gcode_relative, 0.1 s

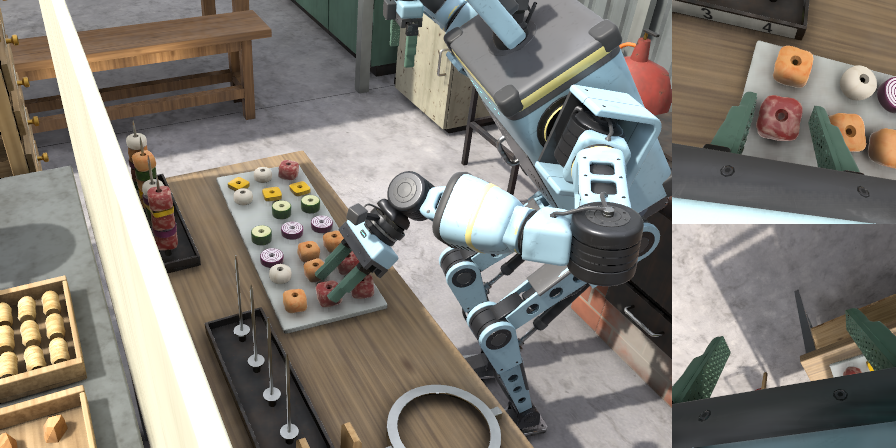R 323 -171 236, 0 0 -100, 0 100 0, 110. L 586 363 51, 70 13 -70, 18 -98 0, 51. Base. Camera 771 1260 848, -17 -79 -59, -98 20 2

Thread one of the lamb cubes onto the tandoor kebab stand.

T2 G91 G1 X0.1 Y0.1 Z-2.5
